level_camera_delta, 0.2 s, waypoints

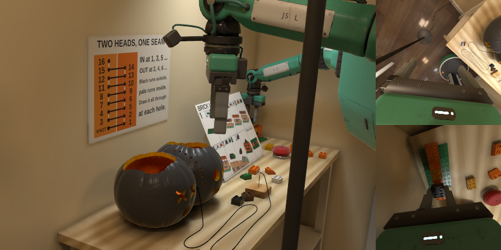R 329 469 2112, -1 100 0, 83 1 -56, 30. L 63 181 803, 0 100 0, -1 0 100, 110. Base. Camera 1345, 1 24 97, 100 -5 0

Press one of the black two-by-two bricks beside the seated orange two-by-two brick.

R499516499500498500490 L500500499500500500500 B500500500
